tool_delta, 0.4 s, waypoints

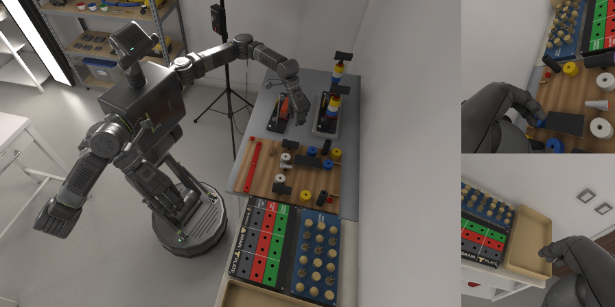R -218 677 381, 0 100 0, 84 0 -54, 96, tips 15 -12 123, 21 106 124, 4 106 125, -13 107 122, -28 104 102. L 245 879 862, 7 100 2, -41 1 91, 36, tips 15 -22 125, 23 -72 125, 6 -72 125, -10 -40 66, -22 -39 59. Base. Camera 1126, -4 79 61, 100 5 0

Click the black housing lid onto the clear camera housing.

R500500500 L493445584505492553539t500520500i500481500m500480500r500500500l500500500 B500500500
